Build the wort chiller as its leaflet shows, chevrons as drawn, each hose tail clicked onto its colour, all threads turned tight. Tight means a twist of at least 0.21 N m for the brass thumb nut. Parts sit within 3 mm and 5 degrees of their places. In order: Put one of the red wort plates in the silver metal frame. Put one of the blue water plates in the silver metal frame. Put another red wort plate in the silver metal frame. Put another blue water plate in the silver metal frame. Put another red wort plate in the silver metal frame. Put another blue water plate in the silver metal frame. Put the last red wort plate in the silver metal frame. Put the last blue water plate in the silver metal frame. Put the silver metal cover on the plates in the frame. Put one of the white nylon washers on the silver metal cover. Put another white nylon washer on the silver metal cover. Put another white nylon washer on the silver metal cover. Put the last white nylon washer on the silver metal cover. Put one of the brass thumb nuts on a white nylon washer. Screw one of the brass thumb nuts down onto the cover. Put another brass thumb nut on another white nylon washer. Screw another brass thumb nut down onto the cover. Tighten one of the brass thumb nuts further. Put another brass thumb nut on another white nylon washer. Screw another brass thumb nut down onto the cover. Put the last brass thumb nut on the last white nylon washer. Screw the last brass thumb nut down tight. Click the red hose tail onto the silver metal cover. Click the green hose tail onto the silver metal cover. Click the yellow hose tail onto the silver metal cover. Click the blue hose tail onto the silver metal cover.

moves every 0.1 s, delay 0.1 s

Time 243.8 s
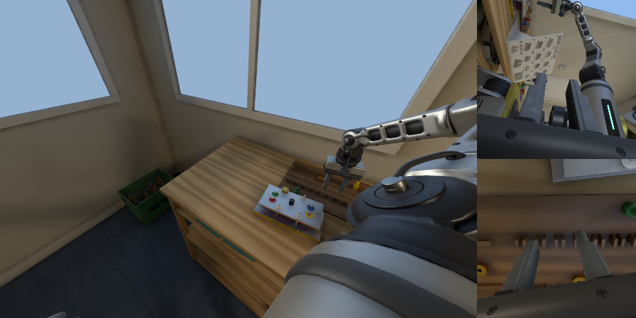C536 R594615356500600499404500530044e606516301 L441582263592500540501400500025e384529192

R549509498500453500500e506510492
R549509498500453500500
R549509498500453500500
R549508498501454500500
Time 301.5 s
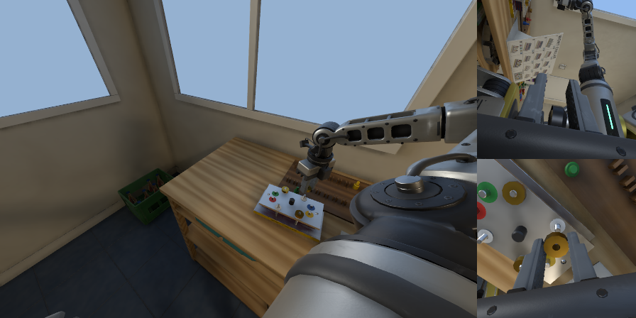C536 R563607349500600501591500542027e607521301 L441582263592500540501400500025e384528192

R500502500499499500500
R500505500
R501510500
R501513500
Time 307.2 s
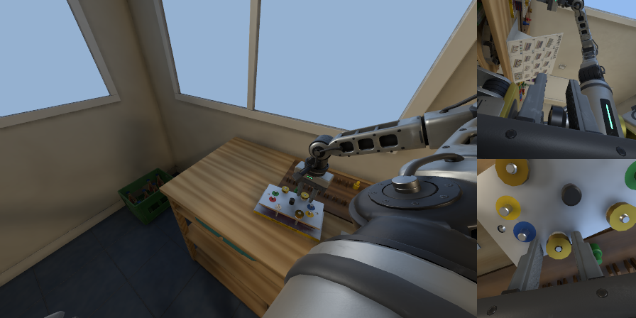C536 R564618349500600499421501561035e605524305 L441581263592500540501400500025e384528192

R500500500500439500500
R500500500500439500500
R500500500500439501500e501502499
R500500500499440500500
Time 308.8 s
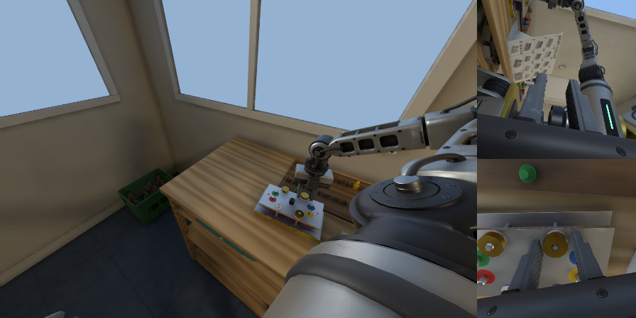C536 R564618349500600500598500481035e605524305 L441581263592500540501400500025e384528192

R500500500499459500500
R500500500500477500465
R500500500500491500500
hold
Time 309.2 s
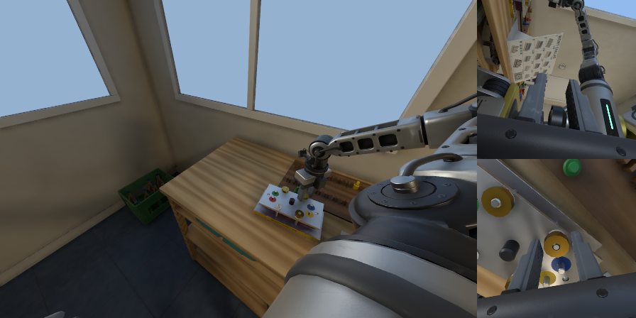C536 R564618349500600499591500541035e605523305 L441581263592500540501400500025e384528192

R499500500500500500500
R500500500500504500500
R500500500500523500500
R500500500500545500500
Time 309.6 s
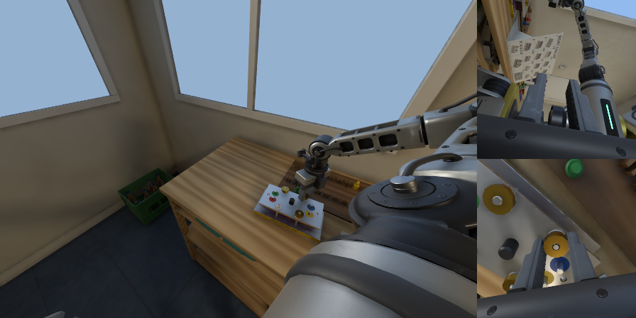C536 R564618349500600499591500541027e605523305 L441581263592500540501400500025e384528192

R500500500500555500500e501502499
R500500500500557500500
R500500500500557499500
R501500500500557499500
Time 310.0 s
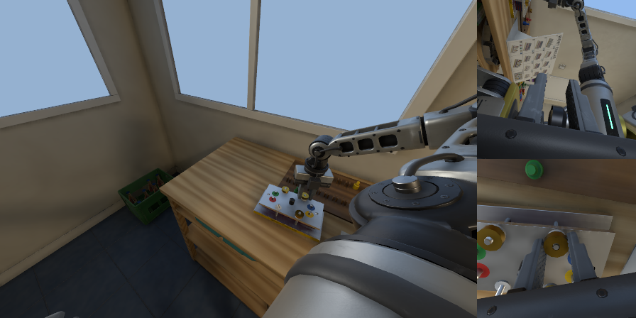C536 R563618349500600499595500470027e605524305 L441582263592500540501400500025e384528192

R501500500500557499500
R501500500500557499500e502503498
R502500499500558499500
R502500499500558499500
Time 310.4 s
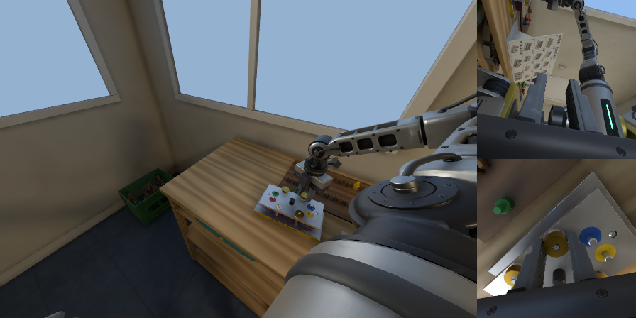C536 R563618349500600500541500409027e605524305 L441582263592500540501400500025e384528192

R502500499500557499500
R502500498500557499500
R502500498500558499500
R502500498500558499500
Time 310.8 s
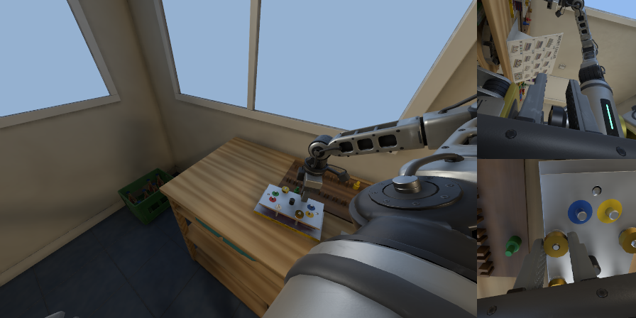C536 R563618349500600500459500409027e605524305 L441582263592500540501400500025e384528192

R502500497499557500500e502502497
R501500497499557500500
R500500498500557499500
R500500499500557499500
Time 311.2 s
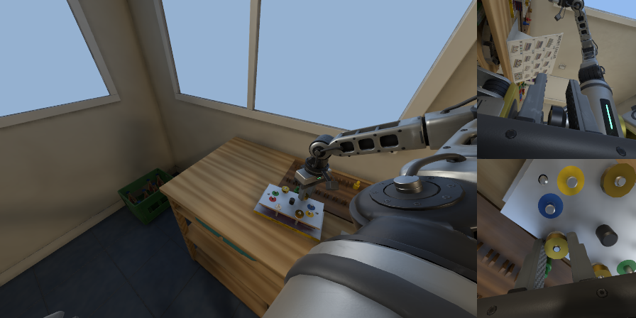C536 R563618349500600500404500471025e605524305 L441581263592500540501400500025e384528192

R500500499500557500500
R500500499500557500500
R501500499499557500500e502503498
R501500499500558500500
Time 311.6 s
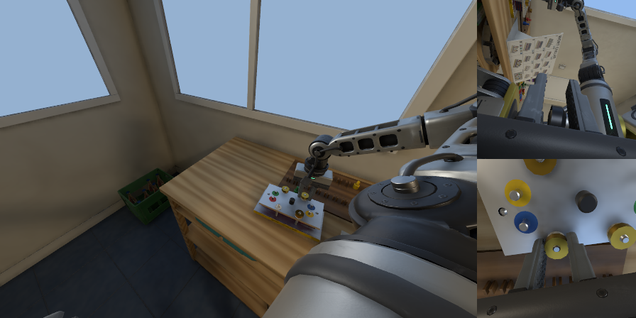C536 R563618349500600500415500552025e605523305 L441581263592500540501400500025e384528192

R501500499500558500500
R501500499500557500500
R501500499500557500500
R501500498500554500500
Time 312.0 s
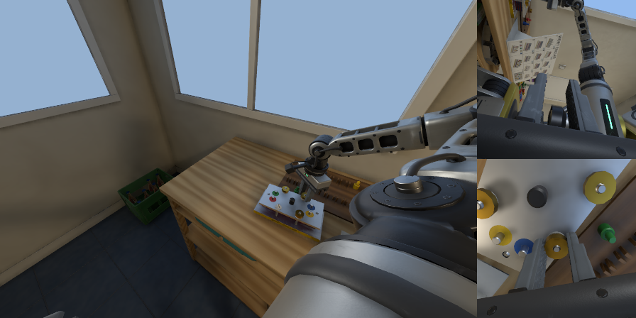C536 R563618349500600500482500598025e605524305 L441581263592500540501400500025e384528192

R501500498500534500500
hold
R501500498500502500500
hold
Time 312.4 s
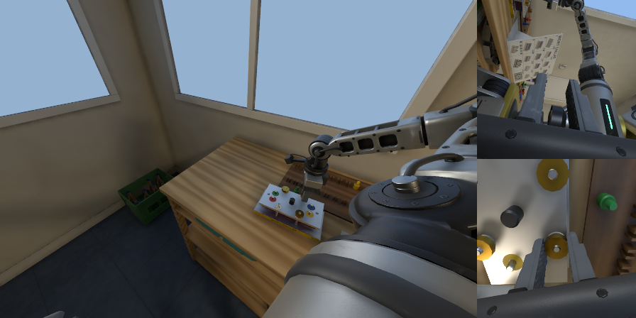C536 R563618349500600500533500594025e605524305 L441581263592500540501400500025e384528192

hold
R501500498500500500510
hold
R500500499500499500500
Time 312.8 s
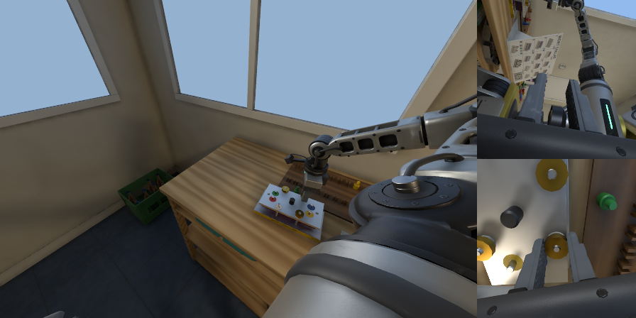C536 R564618349500600500534500594035e605524305 L441581263592500540501400500025e384528192

hold
R499500501500496500500
R500500501500475500500e502503498
R500500500500452500500
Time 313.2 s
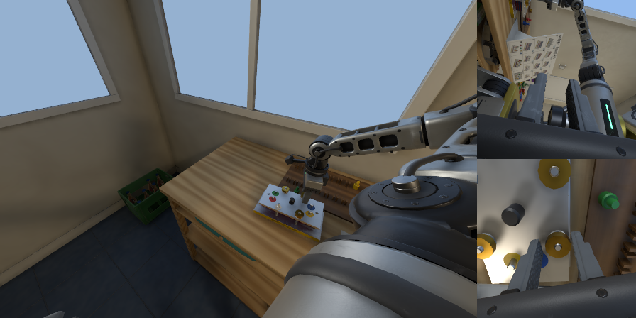C536 R564618349500600500531500595035e605524305 L441581263592500540501400500025e384528192

R500500500500441500500
R500499500500440500500
R500500500500439500500
R500500500500439500500
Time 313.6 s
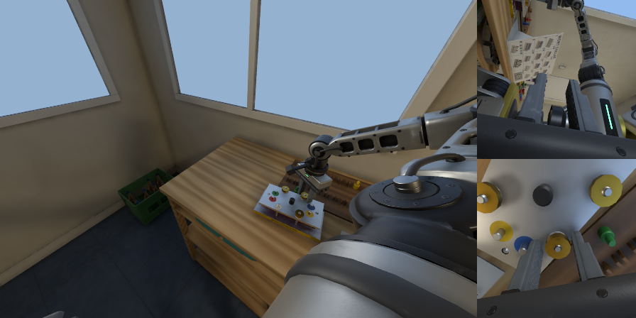C536 R564618349500600500455500589035e605524305 L441581263592500540501400500025e384528192

R500500500500439500500e501501499
R500500500499439500500
R500500500499439500500
R500500500500439500500
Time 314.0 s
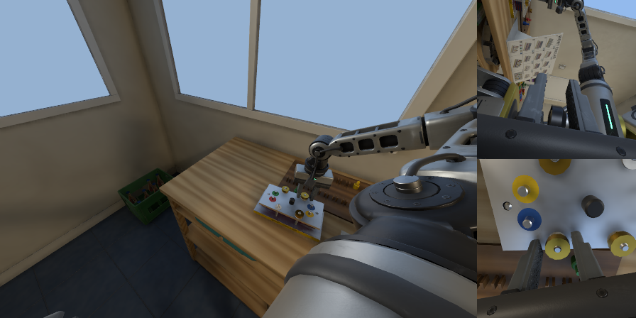C536 R564618349500600500402500520035e605524305 L441581263592500540501400500025e384528192

R500499500500439501500
R500499500500439501500e500502500
R500500500500439500500
R500500500500439500500
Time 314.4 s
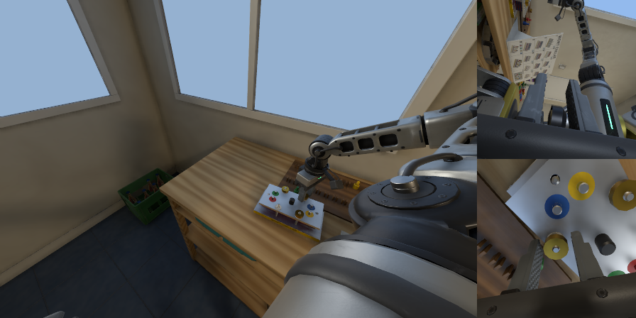C536 R564618349500600499423500436035e605524305 L441581263592500540501400500025e384528192

R500501500500440500500
R500500500500440500500e501502499
R500500500500439500500
R500500500499439500500
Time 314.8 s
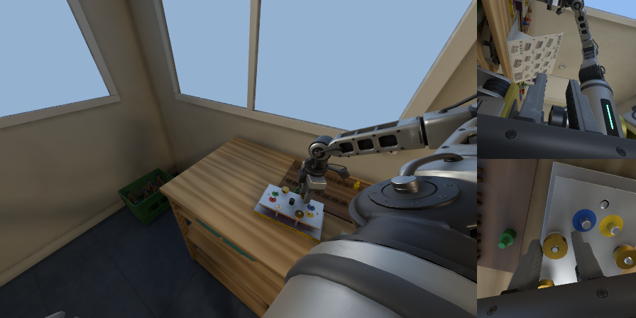C536 R564618349500600500502500400035e605524305 L441582263592500540501400500025e384528192

R500500500499439500500
R500500500500439500500
R500499500500439501500
R500499500500439500500e500502500
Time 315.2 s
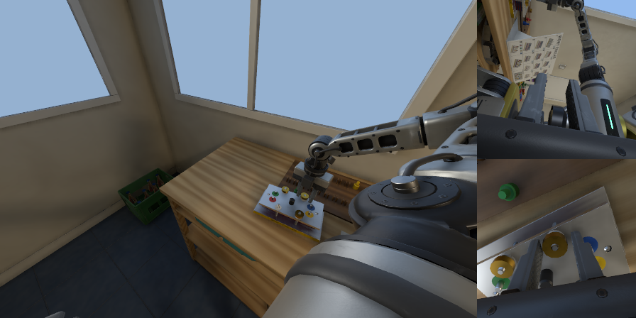C536 R564618349501600500580499440035e605523305 L441582263592500540501400500025e384528192

R500500500500439500500
R500500500499442500500
R501500500499459500500
R500500500500478500465
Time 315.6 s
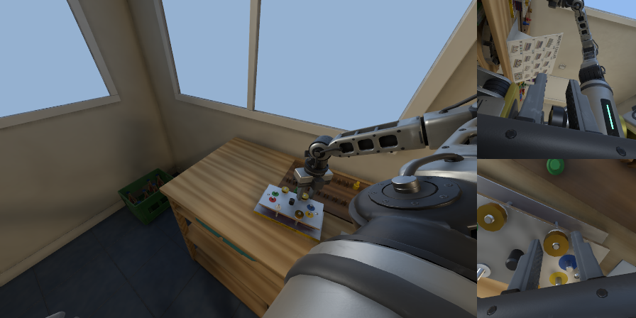C536 R564618349500600500597500524035e605524305 L441582263592500540501400500025e384528192

R500500500500491500500
R499500500500497500500
hold
R499500500500504500500
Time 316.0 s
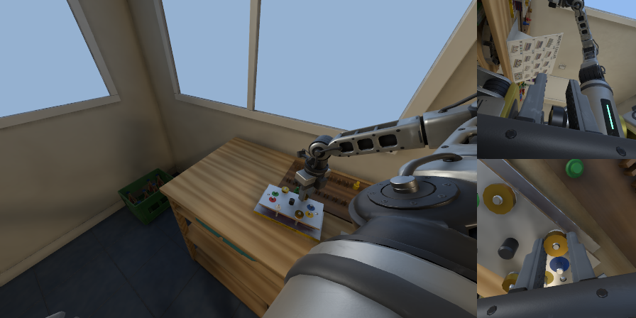C536 R564618349500600500590500543025e605523305 L441582263592500540501400500025e384528192

R500500500500524500500
R500500500500545500500e500503500
R500500500500555500500
R500500500500557500500
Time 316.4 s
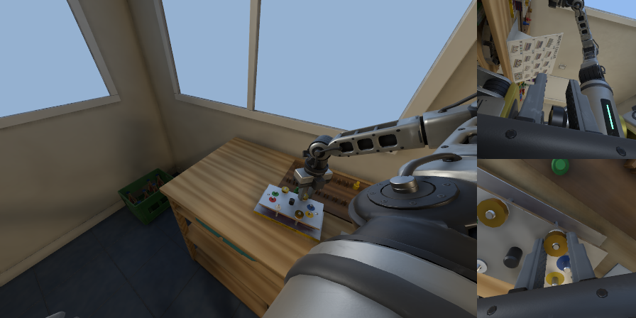C536 R564618349500600499599500511025e605524305 L441582263592500540501400500025e384528192

R500500500500557500500
R501500500500557499500e501502499
R501500500500557499500
R501500500500558499500
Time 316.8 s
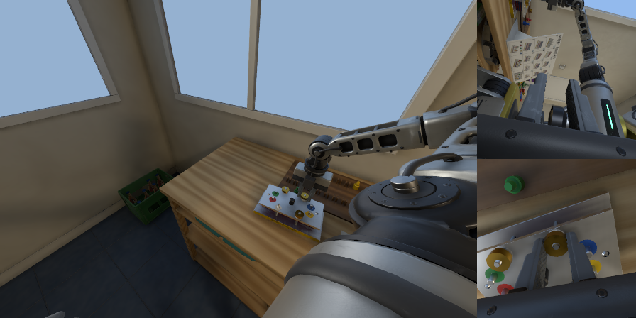C536 R563618349500600499575500433025e605524305 L441582263592500540501400500025e384528192

R502500499500558499500
R502500499500557499500
R502500499500557499500e501502499
R502500498500557499500
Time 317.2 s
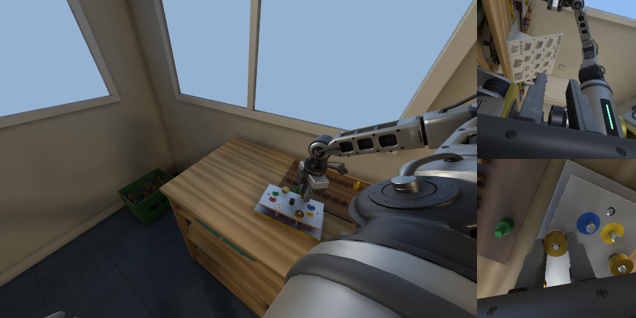C536 R563618349499600500500500400025e605523305 L441582263592500540501400500025e384528192

R502500498500558499500
R502500498499558499500
R502500497499557499500
R502500497499557499500
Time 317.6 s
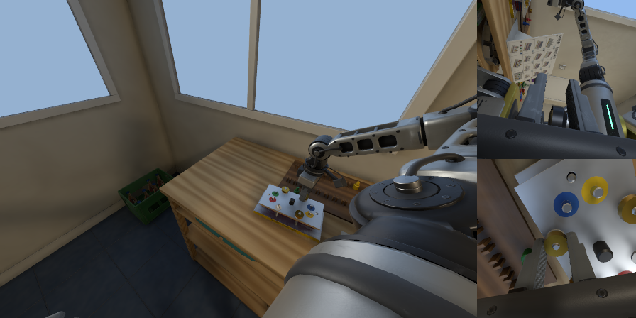C536 R563618350500600500425500434025e605524305 L441582263592500540501400500025e384528192

R501500497499557499500e501502499
R501500496499557499500
R501500496499557499500
R500500496499558500500
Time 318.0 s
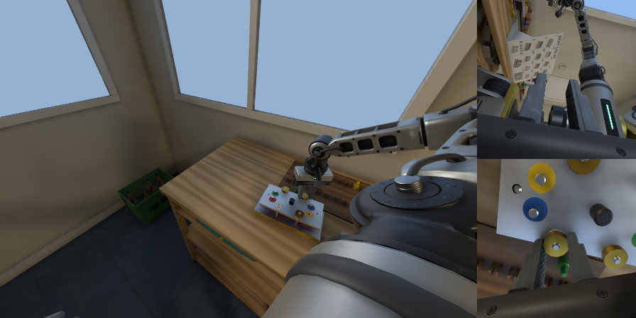C536 R563618350500600500401500512025e605524305 L441582263592501540501400500025e384528192

R500500496499558500500
R499500497499557500500e501503499
R499500497499557500500
R499500497499557500500
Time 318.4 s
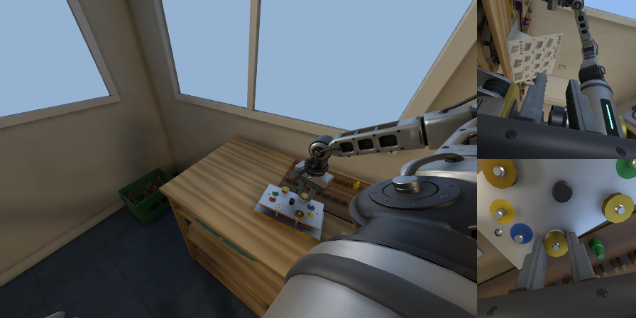C536 R564618350500600500444500583025e605524305 L441582263592500540501400500025e384528192

R499500497499557500500
R498500498500553500500
R498500498500534500500
hold
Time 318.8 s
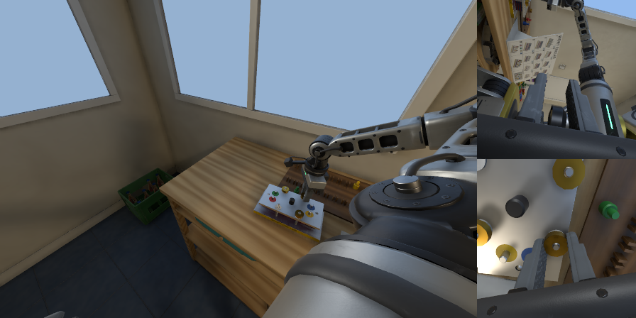C536 R564618349501600500523500597025e605524305 L441581263592500540501400500025e384528192

hold
hold
R499500499500500500510
hold
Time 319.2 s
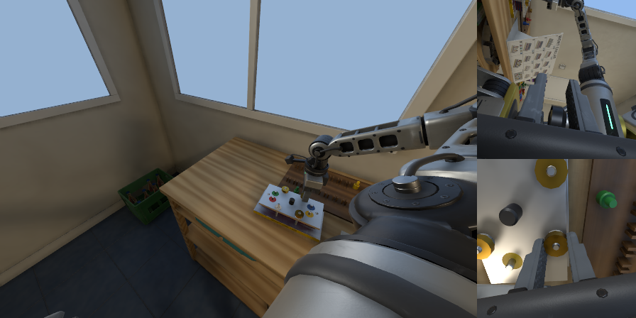C536 R564618349501600500534500594025e605524305 L441581263592500540501400500025e384528192

hold
hold
R499500500500486500500
R499500500499462500500e501504500
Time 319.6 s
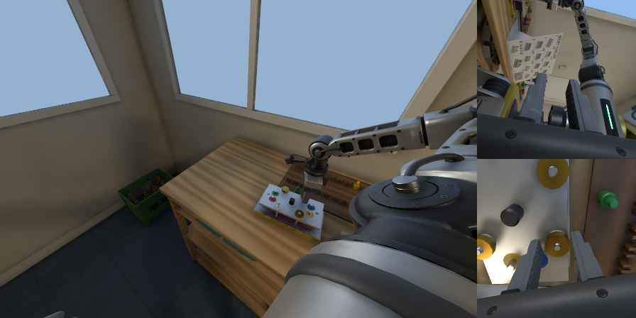C536 R564618349501600500534500594035e605524305 L441581263592500540501400500025e384528192

R500500500499445500500
R500500500500440501500
R501500500500439501500
R500500500500439500500
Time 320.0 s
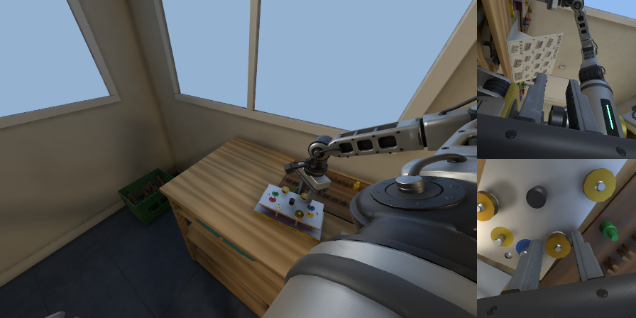C536 R563618349500600499465501594035e605525305 L441582263592500540501400500025e384528192

R500500500500439500500
R500500500500439500500e501502499
R500500500500439500500
R500500500500439500500
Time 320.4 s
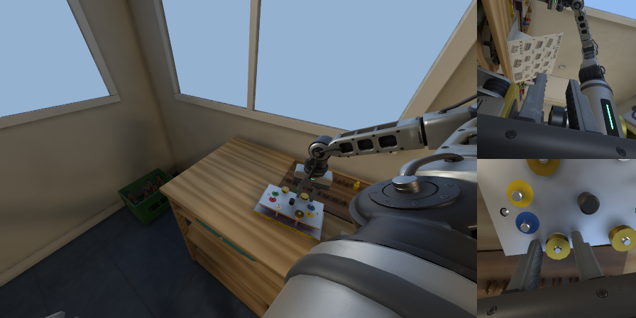C536 R564618349500600500405501531035e605524305 L441582263592500540501400500025e384528192

R500500500500439500500
R500499500500439500500
R500500500499439500500e501501499
R500500500499440500500
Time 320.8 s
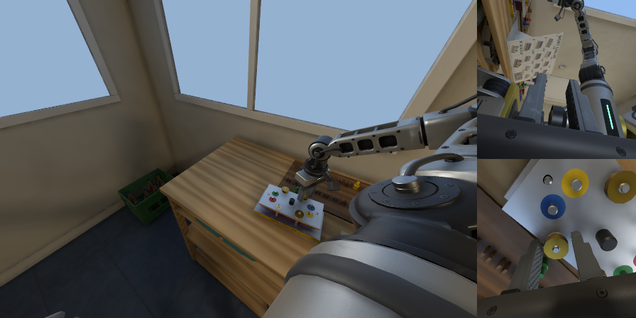C536 R564618349501600500417501445035e605524305 L441582263592500540501400500025e384528192

R500500500500440501500
R500500500500439501500
R500500500500439500500
R500500500500439500500e501501499
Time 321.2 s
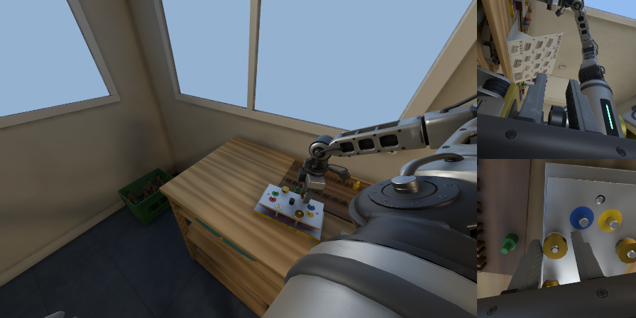C536 R564618349500600500491500400035e605523305 L441581263592500540501400500025e384528192

R500500500499439500500
R500499500499439500500
R500500500500439500500
R500500500500439500500
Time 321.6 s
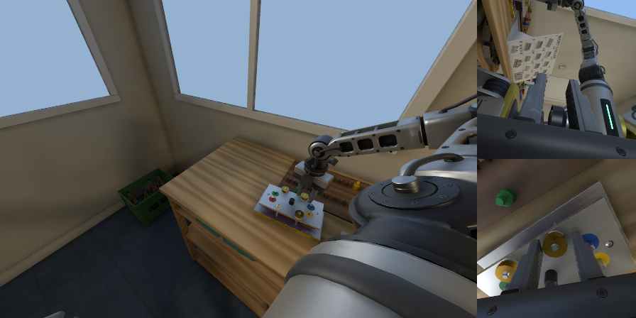C536 R564618349500600499573499431035e605524305 L441582263592500540501400500025e384528192

R500500500500439500500e501502499
R500500500500439500500
R500500500500450500500
R500500500499469500500
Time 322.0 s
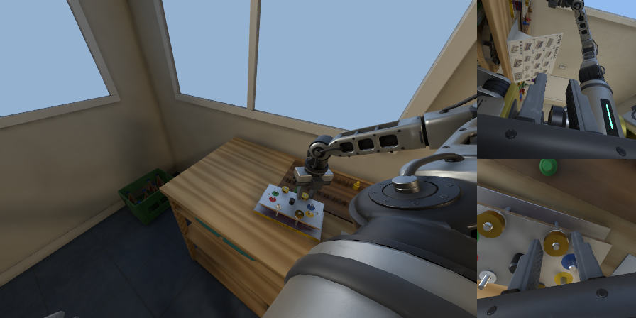C536 R564618349500600500599500514035e605523305 L441581263592500540501400500025e384528192

R499500500499485500465
R500500500
R500500500500499500500
hold
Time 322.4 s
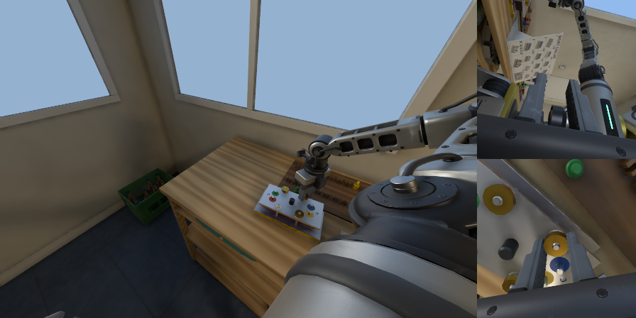C536 R564618349501600499590500543025e605523305 L441581263592500540501400500025e384528192

R500500500500513500500
R500500500500535500500
R500500500500551500500
R500500500501556500500e501503499
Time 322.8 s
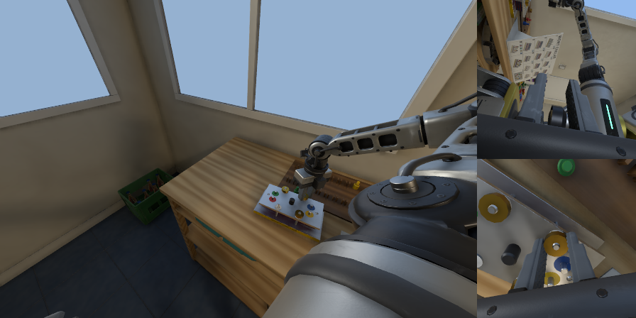C536 R564618349500600499598500521025e605523305 L441581263592500540501400500025e384528192

R500500500501557500500
R500500500500557500500
R501500500500558500500
R501500499500558499500
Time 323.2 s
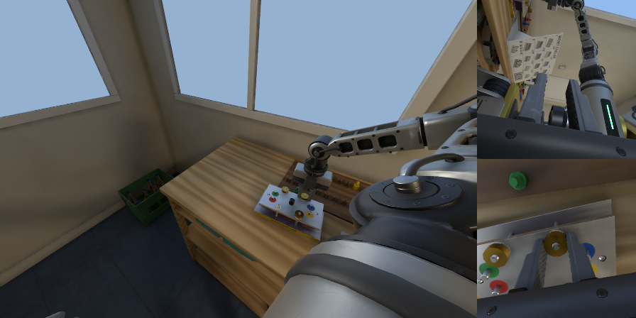C536 R563618349500600499581500442025e605524305 L441582263592500540501400500025e384528192

R501500499500557499500
R501500499500557499500e501503499
R502500499500558499500
R502500499500558499500
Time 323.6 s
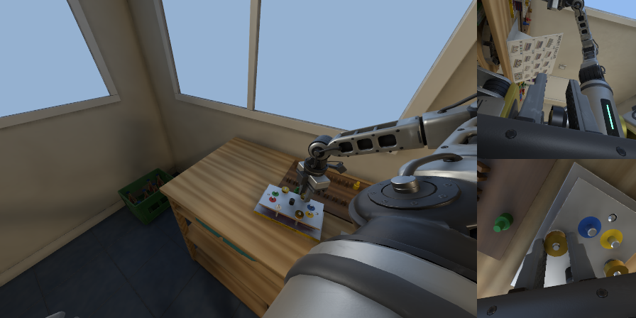C536 R563618349500600500510500401025e605524305 L441582263592500540501400500025e384528192

R502500498500557499500
R502500498500557499500
R502500498500557499500
R501500497500557499500e501501499
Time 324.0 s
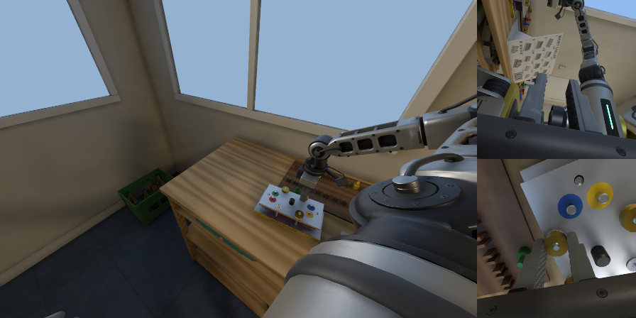C536 R563618350500600500432500426025e605524305 L441582263592500540501400500025e384528192

R501500497500558499500
R501500497499558499500
R501500497499557500500
R500500497499557500500e501502499
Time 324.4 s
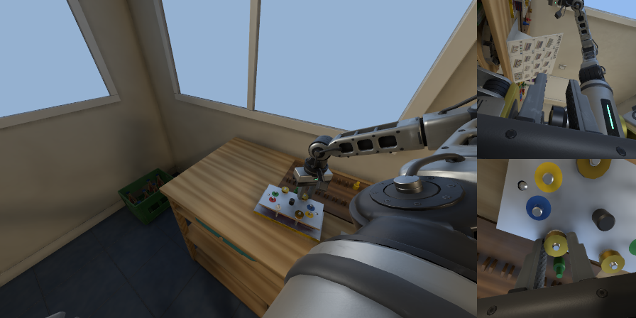C536 R563619350500600500400500502025e605524305 L441582263592500540501400500025e384528192

R500500497499557500500
R500500497499557500500
R499500497499557500500
R499500497499557500500
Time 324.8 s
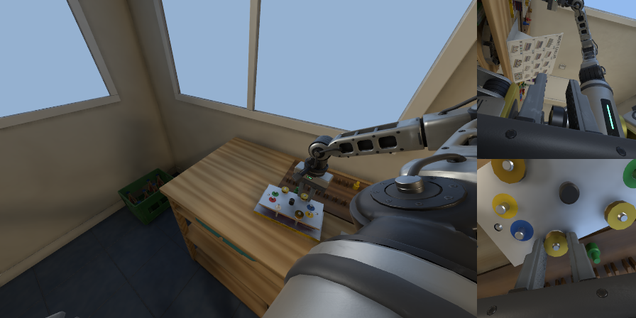C536 R564619350500600500435500576025e605524305 L441582263592500540501400500025e384528192

R499500497499557500500e501503499
R499500498500557500500
R499500498500545500500
R499500498500522500500
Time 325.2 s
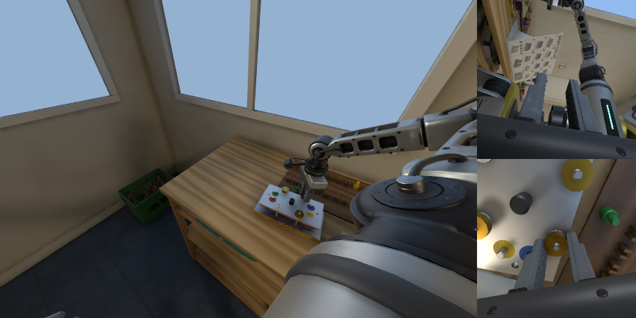C536 R564618349501600500514500599025e605525305 L441582263592501540501400500025e384528192

R499500499500506500500
hold
hold
R499500499500499500510
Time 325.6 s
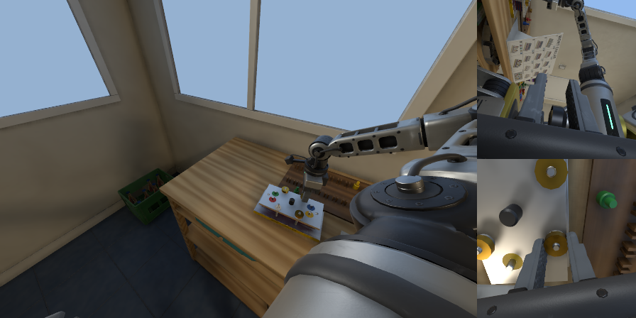C536 R564618349500600500534500594025e605525305 L441582263592500540501400500025e384528192

hold
hold
hold
R500500500500486500500
